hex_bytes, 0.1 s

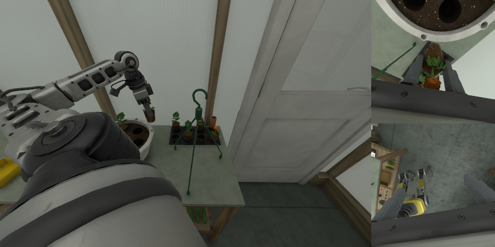R 434 9 -168, 0 100 0, 57 0 -82, 110. L -161 296 465, 17 98 7, -39 0 92, 37. Base. Head 55 38. Camera 1326, 0 62 79, 100 0 0

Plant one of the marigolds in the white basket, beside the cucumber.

8008008008008008000009028438387EF81279CAE5800800800800800
